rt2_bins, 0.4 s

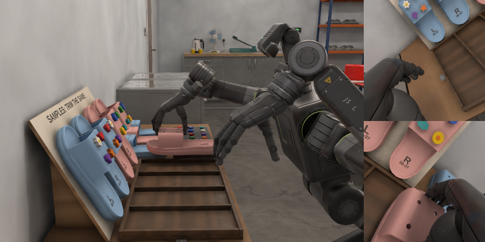R 518 -69 104, 0 -1 -100, 100 -2 0, 78, tips 15 1 125, 21 94 126, 4 94 125, -12 95 121, -27 91 109. L 359 420 185, 0 0 -100, -100 0 0, 96, tips 15 12 123, 21 -106 124, 4 -106 125, -13 -107 122, -28 -104 102. Base. Camera 510 1116 432, -2 -97 -24, -100 2 0

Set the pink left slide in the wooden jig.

0 134 204 123 127 129 130 88 128 128 128 128 128 128 128 128 128 128 128 128 128 128 128 128 128 128 128 128 128 0 128 128 128 128 128 128 128 128 128 128 128 128 128 128 128 128 128 128
